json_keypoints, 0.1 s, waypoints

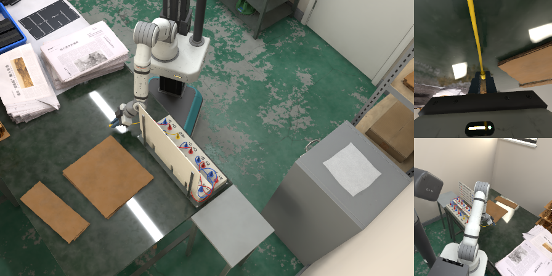R 546 -119 50, 30 -58 -76, 89 45 0, 11. Base. Camera 1522 448 1888, -50 -4 -87, -26 96 10
{"arm": {"points": [510.7, -48.7, 141.1, 532.3, -125.7, 50.4, 560.0, -111.7, 50.4]}, "base": [0.0, 0.0, 0.000]}

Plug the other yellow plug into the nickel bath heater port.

{"arm": {"points": [499.6, -48.6, 154.3, 525.2, -122.1, 62.5, 543.1, -113.2, 62.5]}, "base": [0.2, 0.0, 0.000]}
